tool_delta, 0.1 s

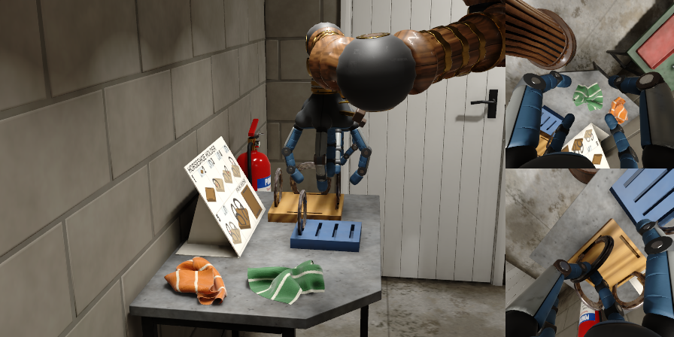R 277 495 1936, 0 100 0, -98 0 19, 2, tips 0 -10 177, 116 0 176, 0 12 178, -117 0 176. L 151 350 1239, 1 100 -3, -25 -2 -97, 100, tips 0 60 179, 59 0 179, 0 -60 179, -59 0 179. Base. Camera 682, -1 26 97, 100 3 0

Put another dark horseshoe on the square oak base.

R499501501500500500498t500524482i500500500m500465473r500500500 L500500500500500500501t500500500i501500500m500500500r499500500 B500500500
